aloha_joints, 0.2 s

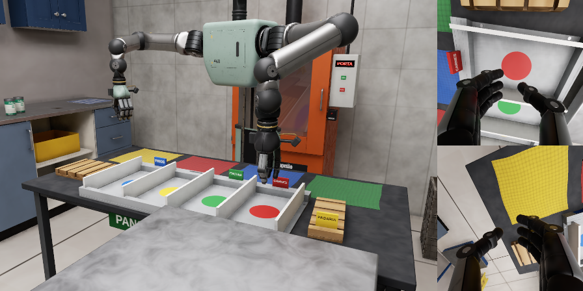R joints 111 79 -118 119 -82 0 40, 398 -422 191, 0 0 -100, 1 100 0, 24, tips 0 -22 145, 23 20 147, 0 20 146, -23 20 147. L joints 103 64 -126 96 -68 7 -41, 460 436 116, -9 -3 -100, 95 31 -10, 25, tips 0 22 145, 23 -20 147, 0 -20 147, -23 -20 146. Torso joints 817. Base. Camera 1297 973 460, -73 -64 -25, -66 75 1
[1.792, 1.119, -2.203, 1.682, -1.191, 0.123, -0.715, 0.19, 0.000, 0.022, 0.145, 0.023, -0.020, 0.147, 0.000, -0.020, 0.147, -0.023, -0.020, 0.146, 1.939, 1.385, -2.061, 2.081, -1.427, -0.003, 0.690, 0.19, 0.000, -0.022, 0.145, 0.023, 0.020, 0.147, 0.000, 0.020, 0.146, -0.023, 0.020, 0.147, 0.817, 0.000, 0.000, 0.000]

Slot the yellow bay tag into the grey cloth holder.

[1.793, 1.159, -2.212, 1.581, -1.198, 0.147, -0.839, 0.19, 0.000, 0.022, 0.145, 0.023, -0.020, 0.147, 0.000, -0.020, 0.147, -0.023, -0.020, 0.146, 1.939, 1.385, -2.061, 2.081, -1.427, -0.003, 0.690, 0.19, 0.000, -0.022, 0.145, 0.023, 0.020, 0.147, 0.000, 0.020, 0.146, -0.023, 0.020, 0.147, 0.817, 0.000, 0.000, 0.000]
